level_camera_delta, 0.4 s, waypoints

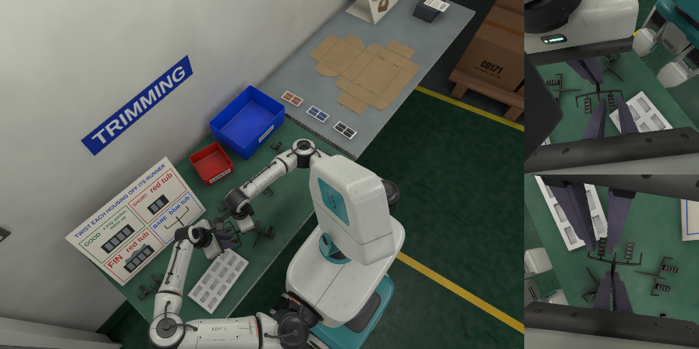R -122 1283 453, 0 100 -1, -44 1 90, 6. L -169 1271 398, 41 89 20, 45 0 -90, 23. Base. Camera 2141, -4 88 47, 100 4 0

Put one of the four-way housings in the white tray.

R500500500500500500495 L502505501500500500500 B500500500
